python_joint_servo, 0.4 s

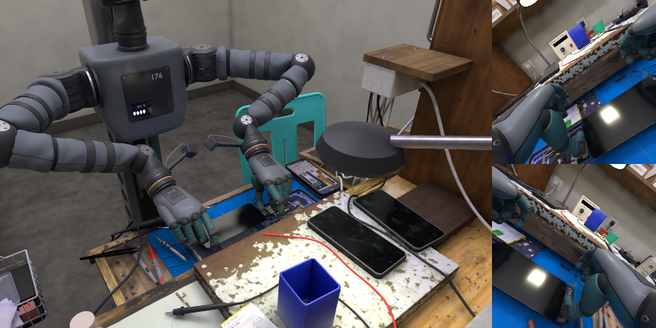R joints 97 37 -120 128 13 -72 114, 469 -55 41, 38 13 -92, 92 7 39, 38, tips 16 11 113, 15 83 114, 6 44 75, -10 41 66, -22 39 59. L joints 90 54 -113 130 10 -63 101, 471 111 42, 37 -13 -92, -92 8 -39, 38, tips 16 -11 113, 15 -83 114, 6 -44 75, -10 -40 66, -22 -39 59. Torso joints 547. Camera 957 -292 579, -69 48 -54, 57 82 0
right.servo_j([1.687, 0.650, -2.099, 2.231, 0.224, -1.255, 1.986])
right.gripper.move(0.038)
right.move_thumb(0.016, 0.011, 0.113)
right.move_index(0.015, 0.083, 0.114)
right.move_middle(0.006, 0.044, 0.075)
right.move_ring(-0.010, 0.041, 0.066)
right.move_little(-0.022, 0.039, 0.059)
left.servo_j([1.569, 0.945, -1.975, 2.270, 0.166, -1.092, 1.770])
left.gripper.move(0.038)
left.move_thumb(0.016, -0.011, 0.113)
left.move_index(0.015, -0.083, 0.114)
left.move_middle(0.006, -0.044, 0.075)
left.move_ring(-0.010, -0.040, 0.066)
left.move_little(-0.022, -0.039, 0.059)
torso.move(0.547)

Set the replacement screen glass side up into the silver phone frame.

right.servo_j([1.699, 0.748, -2.125, 2.209, 0.188, -1.151, 1.956])
right.move_thumb(0.021, 0.011, 0.113)
left.servo_j([1.550, 0.822, -1.949, 2.199, 0.189, -1.136, 1.800])
left.gripper.move(0.037)
left.move_thumb(0.021, -0.011, 0.112)
left.move_index(0.015, -0.083, 0.115)
left.move_ring(-0.010, -0.040, 0.065)
left.move_little(-0.021, -0.039, 0.059)
